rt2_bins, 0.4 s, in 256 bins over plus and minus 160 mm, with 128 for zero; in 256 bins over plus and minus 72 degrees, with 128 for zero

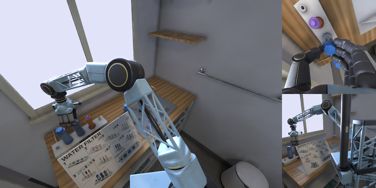R 524 619 1019, -9 -1 -100, -99 -9 9, 34, tips 0 -27 175, 30 22 177, 0 30 179, -30 21 177. Base. Camera 25 195 1637, 76 -8 -64, -10 -99 0

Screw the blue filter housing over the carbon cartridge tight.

0 127 127 128 128 128 56 223 128 129 127 128 127 128 128 127 127 128 128 128 128 128 128
